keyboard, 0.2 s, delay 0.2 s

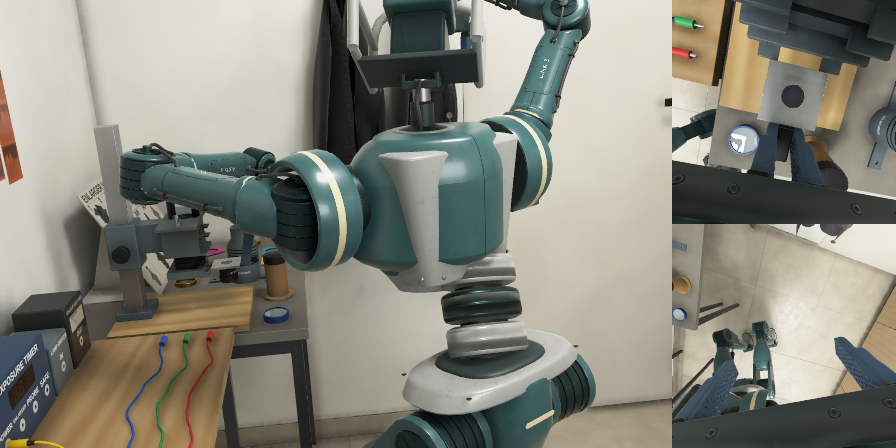R 242 77 1494, 0 100 0, 82 0 57, 110. L -228 439 1334, -22 98 -2, -7 1 100, 15. Base. Camera 562, -2 27 96, 100 7 0

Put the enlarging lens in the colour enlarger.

L> a5 f2 x8
